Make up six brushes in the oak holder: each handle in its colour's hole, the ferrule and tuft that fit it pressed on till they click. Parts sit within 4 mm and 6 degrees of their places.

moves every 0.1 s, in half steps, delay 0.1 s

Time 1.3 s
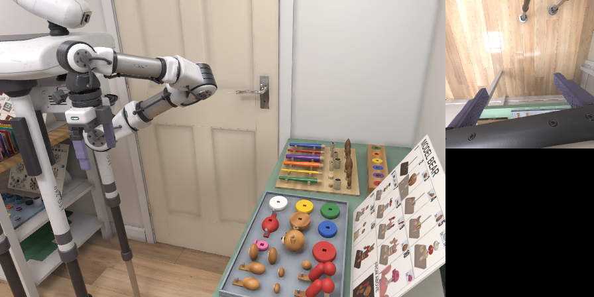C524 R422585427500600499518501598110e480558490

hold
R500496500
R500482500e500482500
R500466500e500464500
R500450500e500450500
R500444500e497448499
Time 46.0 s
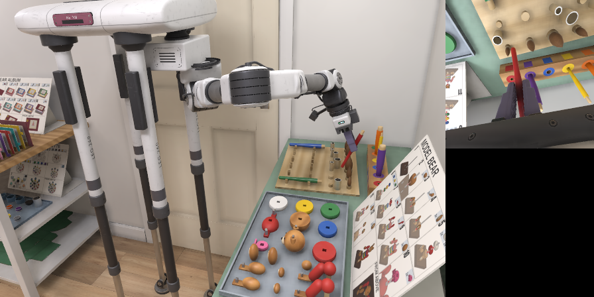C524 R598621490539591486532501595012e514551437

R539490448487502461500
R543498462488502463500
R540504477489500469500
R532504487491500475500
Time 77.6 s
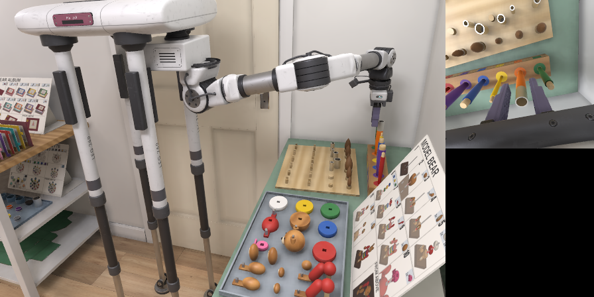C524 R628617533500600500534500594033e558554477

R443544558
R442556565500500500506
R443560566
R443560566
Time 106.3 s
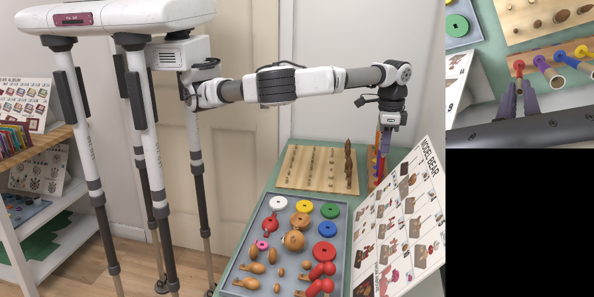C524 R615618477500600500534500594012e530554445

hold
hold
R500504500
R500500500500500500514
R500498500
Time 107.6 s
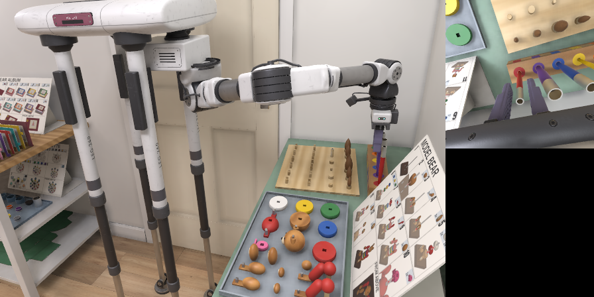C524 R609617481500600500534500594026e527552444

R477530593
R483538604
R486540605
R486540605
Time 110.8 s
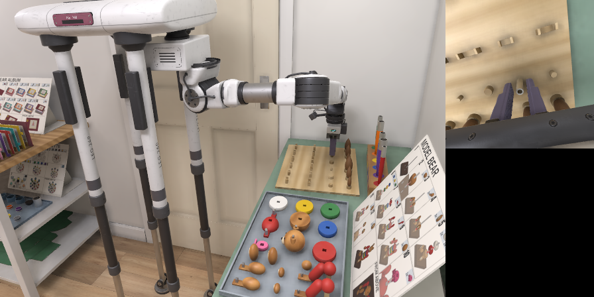C524 R598651547500600500534500594023e557565471

hold
hold
hold
R500484500
R502464499
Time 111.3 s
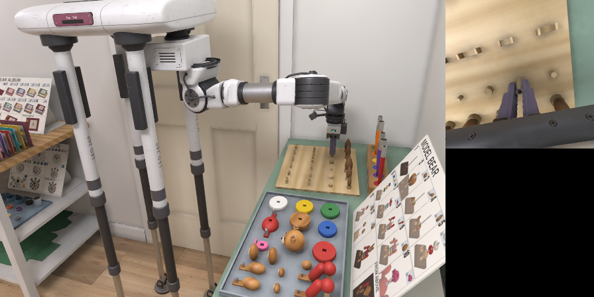C524 R598651547500600500534500594010e557565471

R507440492
R514426480
R525414467
R534408458
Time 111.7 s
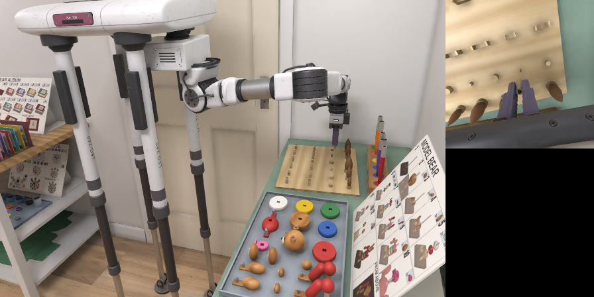C524 R600638544500600500534500594010e555560470

R542412449
R548420443
R557430434
R561438429
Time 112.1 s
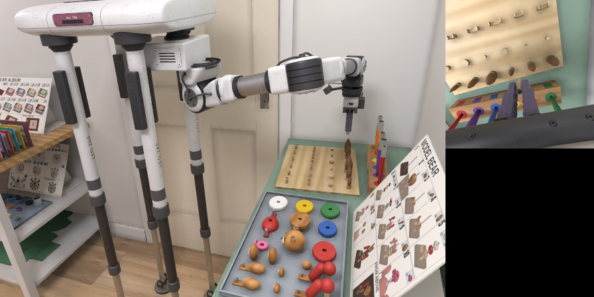C524 R609621534500600500534500594010e551553466

R565446429
R566456433
R561474449
R554490465
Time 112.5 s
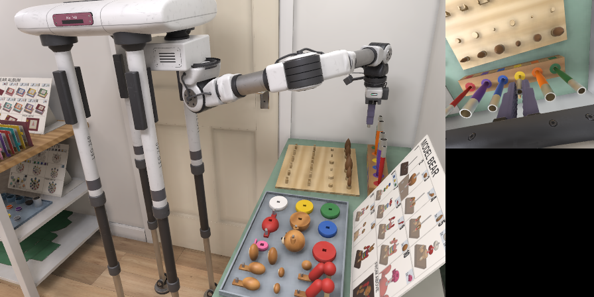C524 R622611520499600500534500594010e550550466

R538504481
R522510490
hold
R502504499
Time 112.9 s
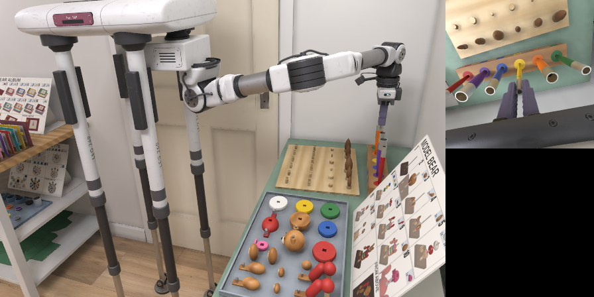C524 R629611516500600500535500594010e552552469

hold
hold
R503504498
R505510497
R505514497
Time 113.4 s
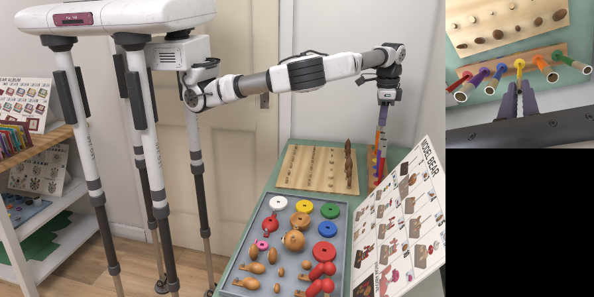C524 R629612516500600500534500594010e552552469

R503516498
R503516498
R502516499
R498518501
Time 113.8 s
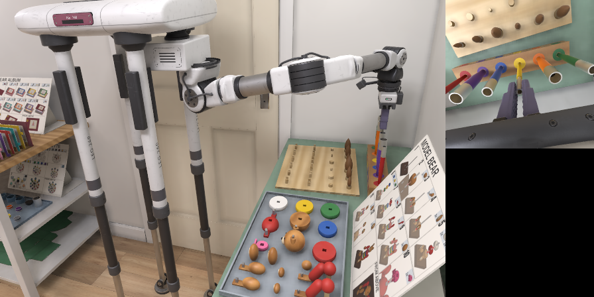C524 R630615516500600500534500594010e553554469

R497518502
R497518502
R499514503
R498510501
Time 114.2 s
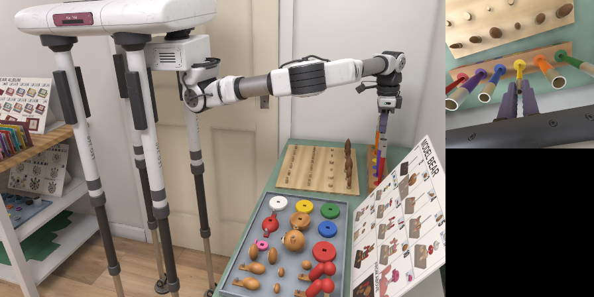C524 R629618516500600500534500594010e553556468

hold
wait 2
R500504500500500500509
R500502500
hold
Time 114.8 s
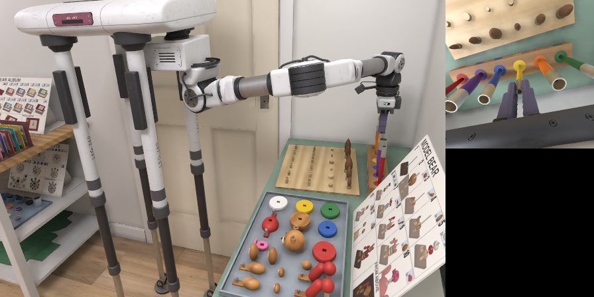C524 R629618516500600500534500594010e553556468

hold
R502502499
R502502499500500500515
R500502500500500500513
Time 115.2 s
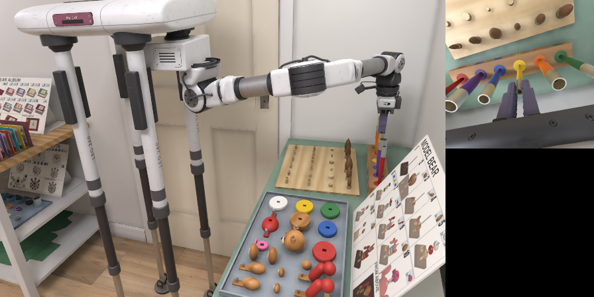C524 R629618516500600500534500594017e553556468

hold
R500498500
R498498501
R485494506
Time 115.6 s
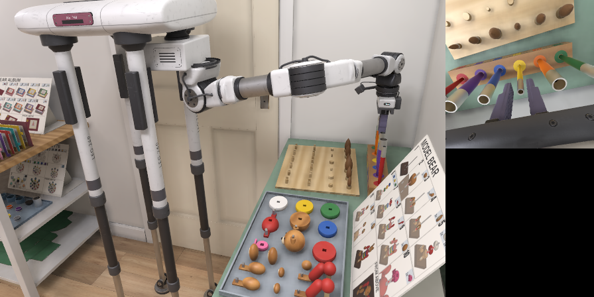C524 R629618516500600500534500594023e553556468

R470492512
R454502519
R446522526500500500504
R444552534
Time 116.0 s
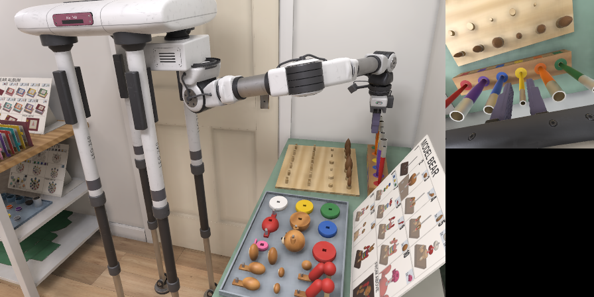C524 R621619520500600500534500594023e550554464

R445574536
R447586537
R454582533
R467564523
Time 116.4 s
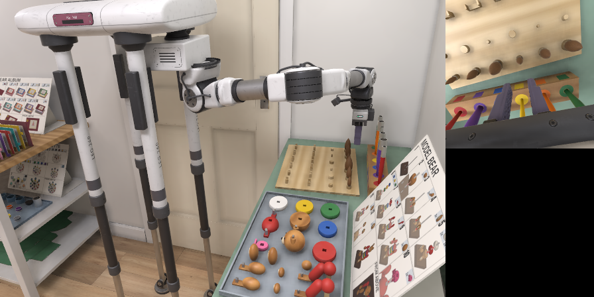C524 R611633526500600500534500594027e550558462

R478544515
R491522508
hold
hold
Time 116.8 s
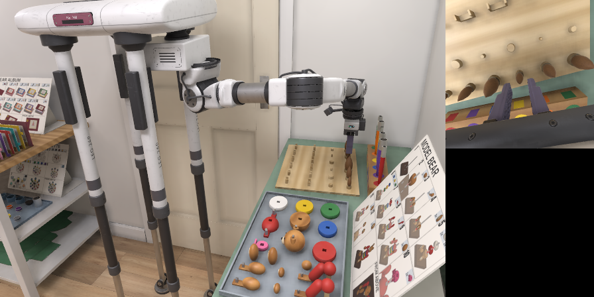C524 R608641529500600500534500594027e550562462

hold
R502510499
R500524500
R500538500
R500540500
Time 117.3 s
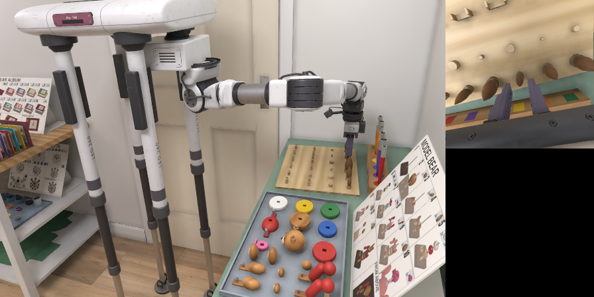C524 R608644529500600500534500594027e551564462

R499534498
R499526498
R500514500
hold
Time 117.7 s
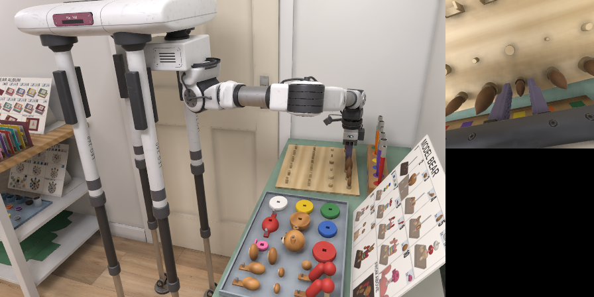C524 R608650529500600500534500594027e551567463

hold
R500500500500500500473
hold
hold
hold
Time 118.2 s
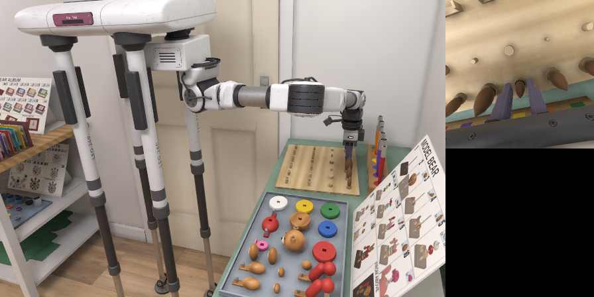C524 R608651529500600500534500594018e551568463

hold
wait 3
R500482500
R500464496
R500440484
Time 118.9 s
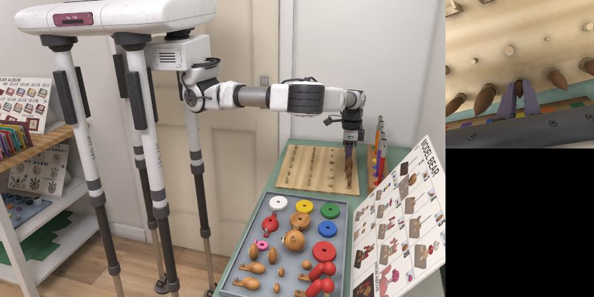C524 R608650529500600500534500594013e551567463

R500426472
R499414454
R499408441
R501410428e457450469
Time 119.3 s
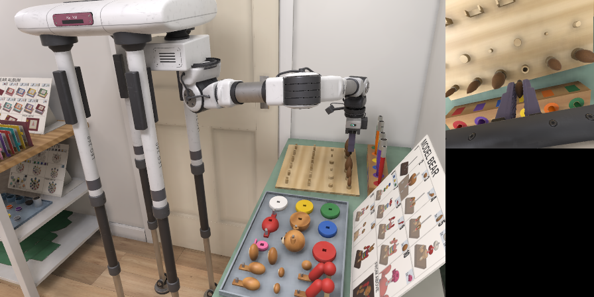C524 R608636524500600500534500594013e547560459

R500418422
R501430412
R499440402
R499444397
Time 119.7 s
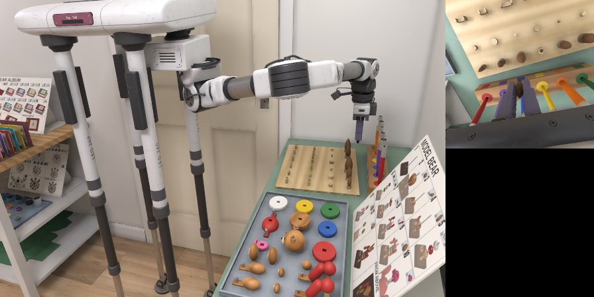C524 R608619508500600500534500594013e538551452

R499448397
R507452402
R513458410
R526474432
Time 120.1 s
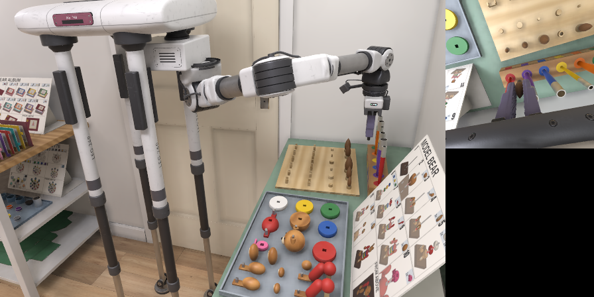C524 R608608488500600500535500594013e528548446

R533492454
R530506476
R520512486
hold
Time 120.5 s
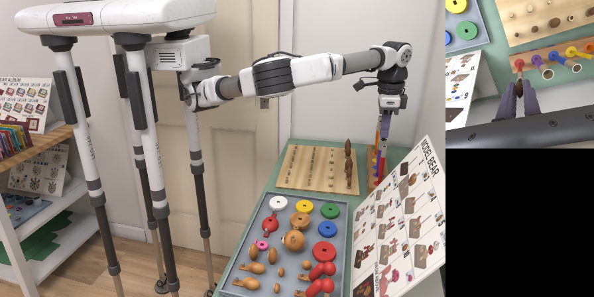C524 R614606477500600500535500594013e529549446

hold
R501500502
hold
hold
R500506500
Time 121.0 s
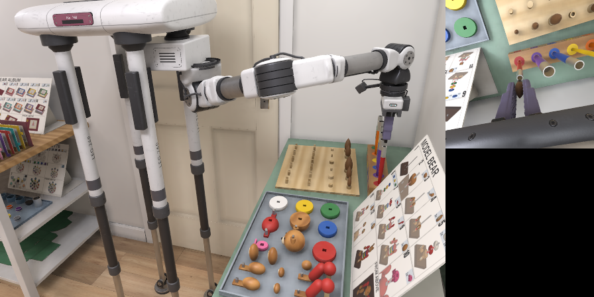C524 R615606477500600500534500594013e530549446

R501514502
R501520502
R499520503
R498520501
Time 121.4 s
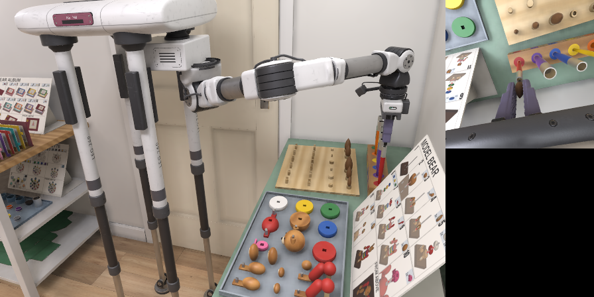C524 R615609477500600500534500594013e530550446

R500522500
R502522499
R500518500
R500512500
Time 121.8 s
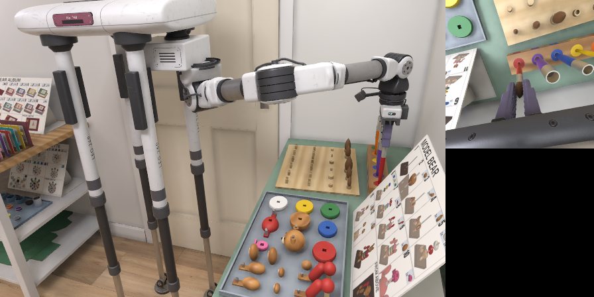C524 R615613477500600500534500594013e530552446

hold
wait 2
R500506500500500500509
R500502500
R500500500
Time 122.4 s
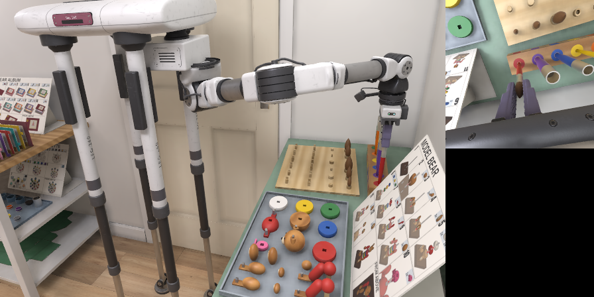C524 R615613477500600500534500594013e530552446

hold
R500500500500500500509
R500500500500500500514
hold
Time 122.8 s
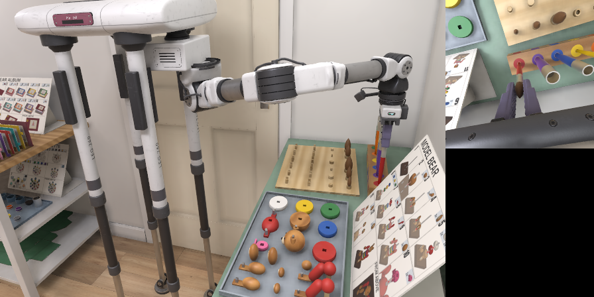C524 R615613477500600500534500594021e530552446

hold
hold
R498500501
R484496504
R469494511
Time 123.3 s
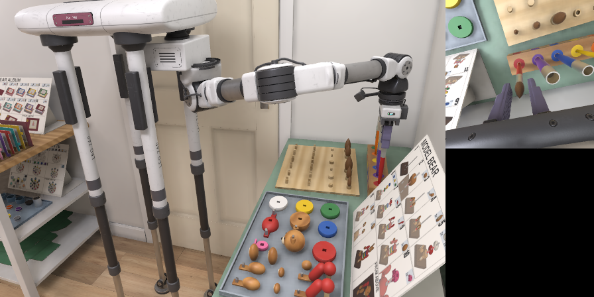C524 R614613477500600500534500594028e530552446

R455506518
R449530524500500500497
R450564526500500500509e472514479
R454590524e480526481
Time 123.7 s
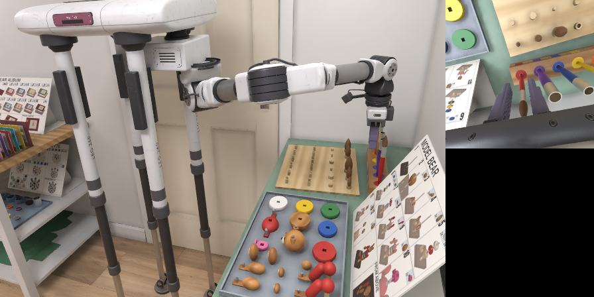C524 R605616481500600499534500594028e525551442

R458602524
R461600524
R470582519500500500497
R480562514
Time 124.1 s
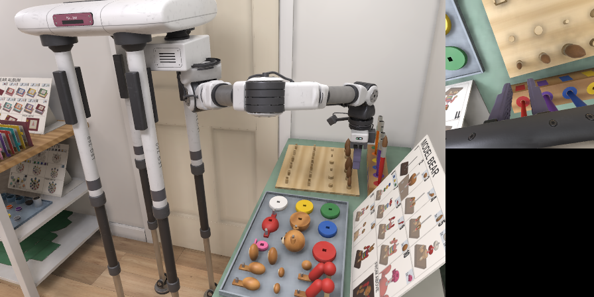C524 R597635486500600500534500594027e522558439

R490532506
R497512502502500499496
hold
R500500500501500502503
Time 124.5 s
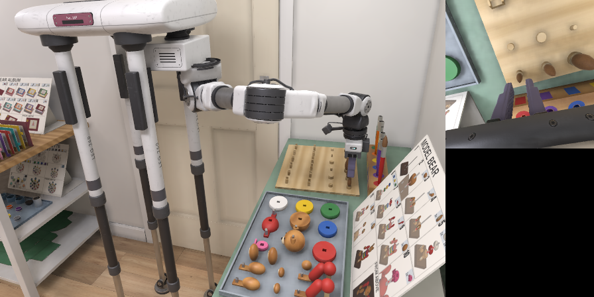C524 R595641487500600500535500594022e522561438

hold
hold
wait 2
R500510500
R498522501
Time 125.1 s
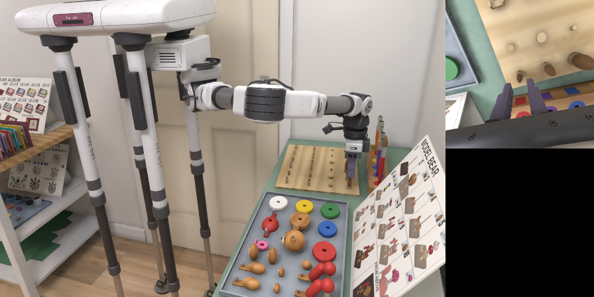C524 R595641487500600500535500594025e522562438

R498536501
R498540501
R500536500
R500524500
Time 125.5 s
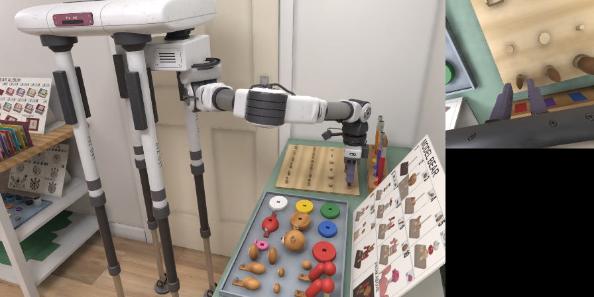C524 R595647487499600500534500594025e523565438

R500512500
hold
hold
R500500500500500500475
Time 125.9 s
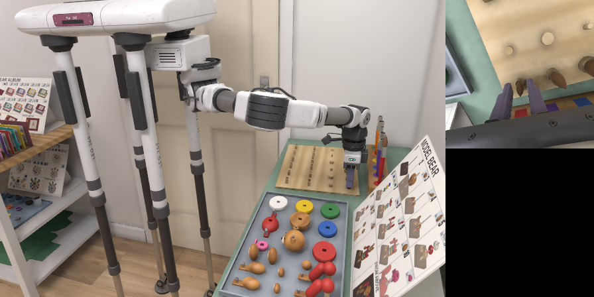C524 R595651487500600500534500594025e524566438

hold
hold
hold
hold
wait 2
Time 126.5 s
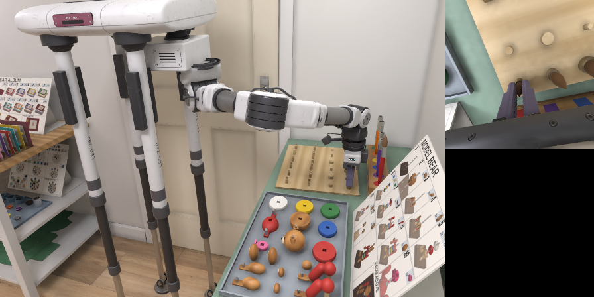C524 R595651487500600500534500594010e524566438

hold
R500484500
R501466502
R507444508
R513430518
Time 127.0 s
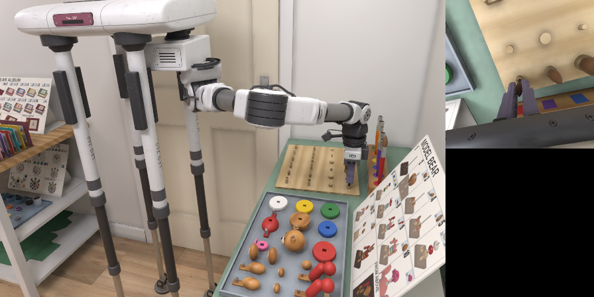C524 R595646487500600500535500594010e523565438

R523416528
R530410536
R536410544
R542416550
